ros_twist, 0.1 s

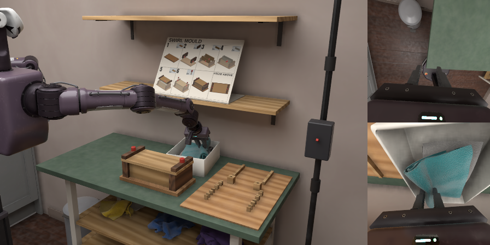R 737 -455 967, 57 -2 -82, -12 99 -11, 20. L 445 300 1069, 1 -14 -99, 0 -99 14, 39. Base. Camera -702 -1145 1588, 84 46 -30, 48 -88 0

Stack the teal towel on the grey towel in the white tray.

right_twist: {linear: {x: 0.000, y: 0.000, z: 0.000}, angular: {x: 0.00, y: 0.00, z: 0.00}}
right_gripper: {position: 0.025}
left_twist: {linear: {x: 0.000, y: 0.000, z: 0.000}, angular: {x: 0.00, y: 0.00, z: 0.00}}
left_gripper: {position: 0.039}
cmd_vel: {linear: {x: 0.000, y: 0.000}, angular: {z: 0.00}}
